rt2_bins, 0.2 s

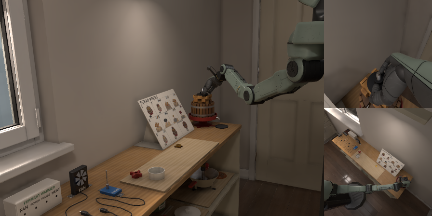R 909 -283 1018, 46 42 -79, 66 -75 -1, 23, tips 22 27 129, 22 85 130, 8 52 87, -13 49 78. Camera -533 1279 1408, 75 -63 -22, -65 -76 -4

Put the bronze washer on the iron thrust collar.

0 126 127 130 128 128 128 207 128 128 128 128 128 128 128 128 129 128 128 128
